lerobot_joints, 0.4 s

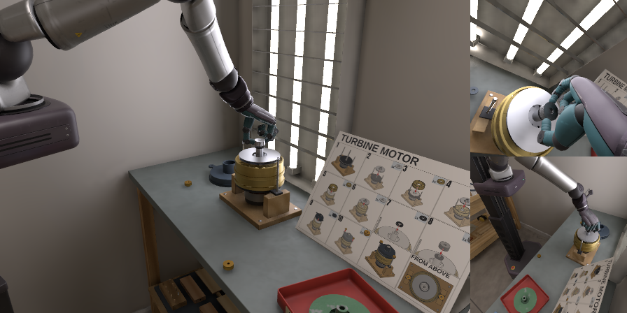R joints 44 69 46 88 68 -41 -85, 645 -167 209, 0 0 -100, 84 -55 0, 17, tips 16 25 107, 17 68 109, 7 45 63, -10 43 56, -22 42 51. Torso joints 903. Base. Camera -192 -754 572, 72 59 -37, 63 -78 -1
{"j1.pos": 44.0, "j2.pos": 69.3, "j3.pos": 45.6, "j4.pos": 87.7, "j5.pos": 68.3, "j6.pos": -40.6, "j7.pos": -85.0, "grip.pos": 17, "thumb_x.pos": 15.9, "thumb_y.pos": 24.6, "thumb_z.pos": 107.1, "index_x.pos": 17.1, "index_y.pos": 67.9, "index_z.pos": 108.7, "middle_x.pos": 6.5, "middle_y.pos": 44.6, "middle_z.pos": 62.7, "ring_x.pos": -10.3, "ring_y.pos": 42.7, "ring_z.pos": 56.1, "little_x.pos": -22.0, "little_y.pos": 42.2, "little_z.pos": 50.8, "t1.pos": 902.6, "forward.pos": 0.0, "left.pos": 0.0, "turn_left.pos": 0.0}

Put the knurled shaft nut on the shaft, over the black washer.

{"j1.pos": 44.1, "j2.pos": 68.6, "j3.pos": 45.8, "j4.pos": 88.5, "j5.pos": 68.6, "j6.pos": -40.8, "j7.pos": -84.8, "grip.pos": 46, "thumb_x.pos": 14.8, "thumb_y.pos": 4.4, "thumb_z.pos": 122.7, "index_x.pos": 15.5, "index_y.pos": 87.7, "index_z.pos": 124.5, "middle_x.pos": 6.5, "middle_y.pos": 44.4, "middle_z.pos": 70.1, "ring_x.pos": -10.3, "ring_y.pos": 41.7, "ring_z.pos": 60.1, "little_x.pos": -22.1, "little_y.pos": 40.0, "little_z.pos": 54.0, "t1.pos": 902.6, "forward.pos": -0.1, "left.pos": 0.1, "turn_left.pos": 0.0}
